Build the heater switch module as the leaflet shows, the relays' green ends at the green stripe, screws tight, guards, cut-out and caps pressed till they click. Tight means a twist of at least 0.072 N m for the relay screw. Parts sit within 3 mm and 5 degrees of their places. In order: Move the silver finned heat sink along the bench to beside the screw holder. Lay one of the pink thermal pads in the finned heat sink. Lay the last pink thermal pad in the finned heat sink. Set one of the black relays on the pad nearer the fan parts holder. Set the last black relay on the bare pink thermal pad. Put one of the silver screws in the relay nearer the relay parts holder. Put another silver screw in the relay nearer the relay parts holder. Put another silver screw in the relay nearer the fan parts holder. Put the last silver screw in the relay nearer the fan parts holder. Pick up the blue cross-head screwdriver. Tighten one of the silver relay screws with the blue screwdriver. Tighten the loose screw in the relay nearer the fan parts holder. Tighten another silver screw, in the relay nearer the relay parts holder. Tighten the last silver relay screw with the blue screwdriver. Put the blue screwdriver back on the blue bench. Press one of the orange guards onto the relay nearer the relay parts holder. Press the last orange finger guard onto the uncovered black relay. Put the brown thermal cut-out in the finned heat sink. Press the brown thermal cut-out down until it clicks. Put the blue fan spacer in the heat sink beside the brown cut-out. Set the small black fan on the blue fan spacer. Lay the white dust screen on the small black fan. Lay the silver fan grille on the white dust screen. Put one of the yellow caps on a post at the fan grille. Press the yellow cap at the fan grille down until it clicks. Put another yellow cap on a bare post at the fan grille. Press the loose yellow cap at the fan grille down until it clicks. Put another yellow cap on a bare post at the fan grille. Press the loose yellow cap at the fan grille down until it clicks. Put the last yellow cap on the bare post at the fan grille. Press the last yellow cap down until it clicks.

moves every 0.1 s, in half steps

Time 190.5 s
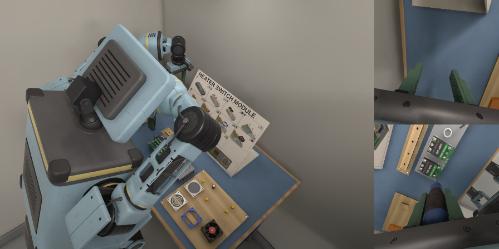C550 R473693415496600501484500401029e513621350 L496713504500600500415500447051e420662496

R501508502500570500500
R501506502500526500500
hold
hold
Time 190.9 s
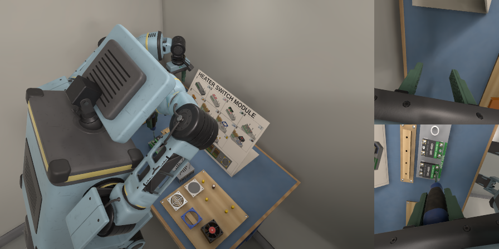C550 R473693415496600502454500411029e510618349 L496713504500600500415500447051e420662496

R500492500
R500480500500492500500
R499482498500452500500
R498492496500406500500
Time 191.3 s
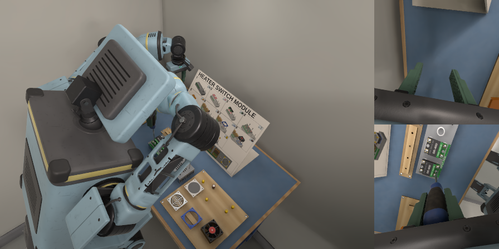C550 R472691415496600501478500402029e511619349 L496713504500600500415500447051e420662496

R499498498500384500500
R499500498500382500500
R500500496500382500500
R500500496500382500500e515534515
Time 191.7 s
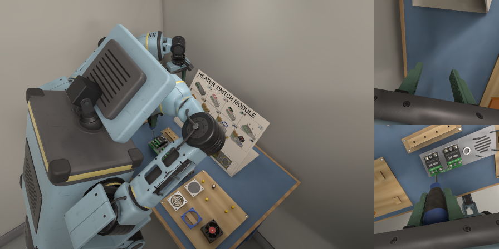C550 R473691414496600497562500422029e518629352 L496713504500600500415500447051e420662496

R501500497500382500500
R502500499502382499500
R504500498502382499500
R504500498499380498500
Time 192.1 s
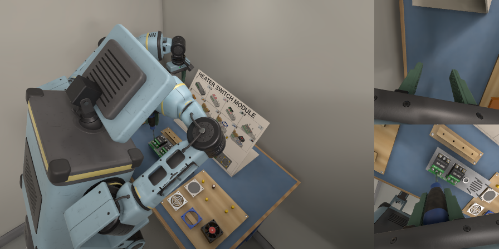C550 R473691413500600496600500499029e520636355 L496713504500600500415500447051e420661496

R502500499499382498500
R503500501500382500500
R503500501500380500500e507524505
R503500501499380498500
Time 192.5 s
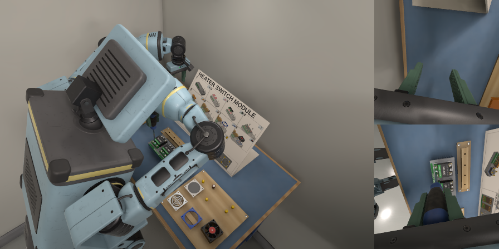C550 R474691413503600497571500570029e522643357 L496713504500600500415500447051e420662496

R503500501501382497500
R501498502502382499500
R502498504500382500500
R500500504499382498500
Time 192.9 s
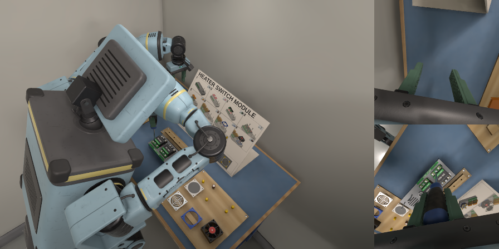C550 R475690414504600501479500598029e524649358 L496713504500600500415500447051e420662496

R499504503499382498500
R499504503499380498500e505524502
R499506503499380498500
R497508504502390499500
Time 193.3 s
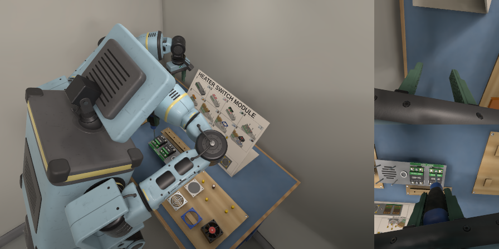C550 R474692415502600504411500545029e525655359 L496713504500600500415500447051e420661496

R498514501500432500500e505514497
R500516500500484500500e501496497
R500510500500544500500e500484496
R501506497500590500500e498480496
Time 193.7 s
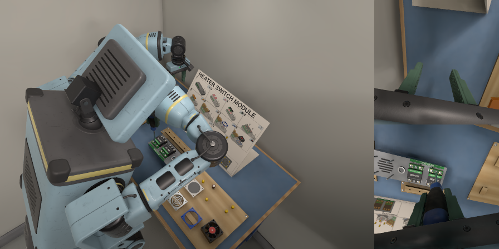C550 R474694415502600504413500548029e525655358 L496713504500600500415500447051e420661496

R503506496499612503500
R503506496499618503500
R501506497498620501500e495474498
R498506496498620501500
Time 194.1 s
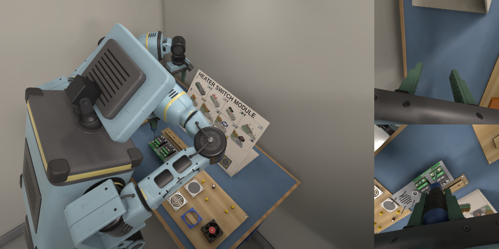C550 R475694414504600502470500595029e524650358 L496713504500600500415500447051e420661496

R498506496498620501500
R498506496499620503500e492474498
R498506496499622503500
R495506496499622503500
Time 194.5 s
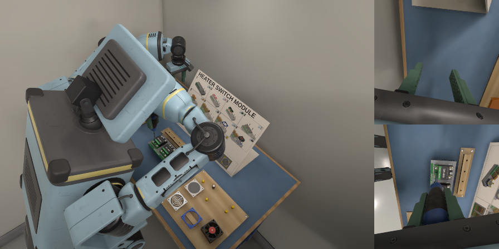C550 R474694413504600497565500576029e523644357 L496713504500600500415500447051e420662496

R495506498498620501500
R495506498499620503500e492472493
R495506498499620503500
R496506500499622503500
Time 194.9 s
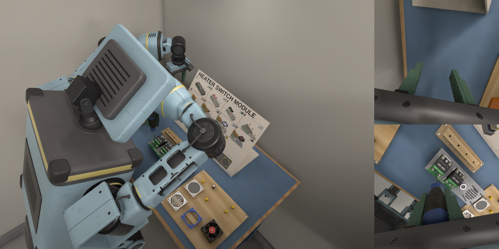C550 R473694413500600496600499497029e521638356 L496713504500600500415500447051e420661496

R496506502499620503500
R496506502499620503500e489466488
R496506502501622502500
R496506502501620502500
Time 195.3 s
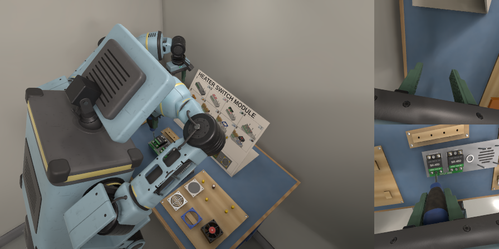C550 R473694414497600498560500420029e518631353 L496713504500600500415500447051e420661496

R497506504501620502500
R500506504499620503500e475458488
R500508504499620503500
R500508504500614500500
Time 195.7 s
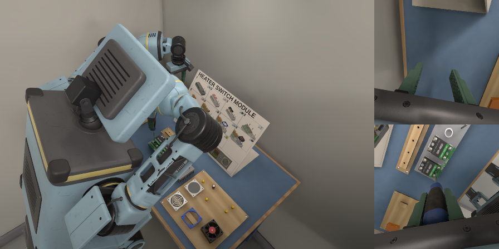C550 R473694415495600501476500403029e514622350 L496713504500600500415500447051e420661496

R501508502500576500500
R501508502500530500500
hold
hold
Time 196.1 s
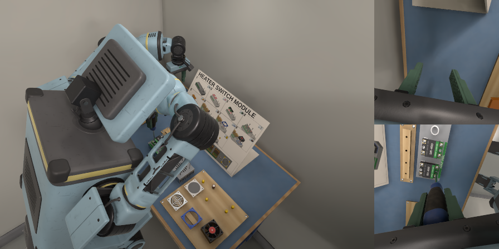C550 R473694415496600502455500411029e511618349 L496713504500600500415500447051e420661496

R500492500
R500480500500492500500
R499480498500452500500
R498492496500408500500
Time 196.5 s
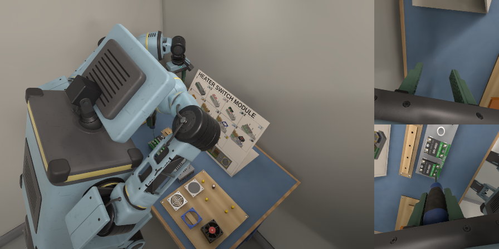C550 R472691415495600501479500402029e512619349 L496713504500600500415500447051e420661496

R501500497500386500500
R501500497500382500500
R498500496500380500500
R499500498500382500500
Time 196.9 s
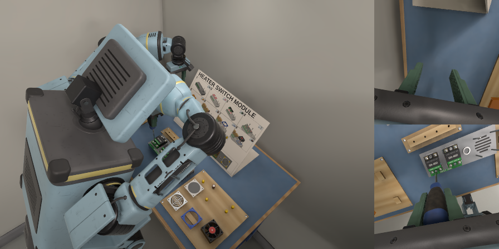C550 R473691414496600497562500422029e518629352 L496713504500600500415500447051e420661496

R501500497499382498500
R503500496499382498500e509530513
R504500498500380500500
R502500499500382500500
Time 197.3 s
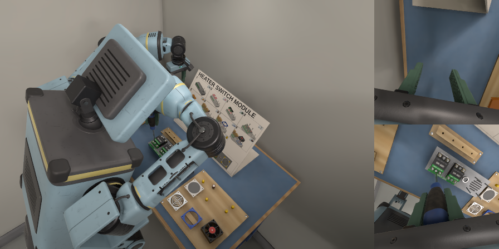C550 R473691413500600495600500500029e520636355 L496713504500600500415500447051e420661496

R503500501500382500500
R503500501500382500500
R503500501500380500500e507524505
R503500501502382499500
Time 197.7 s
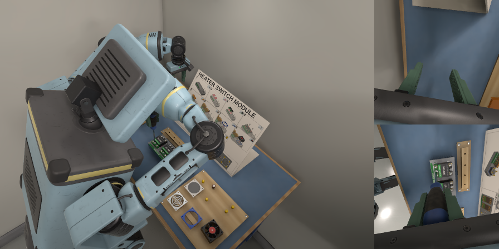C550 R474691413504600497563500578029e522643357 L496713504500600500415500447051e420661496

R503498501501382497500
R502500504499382498500
R500500504499382498500
R499500503500380500500
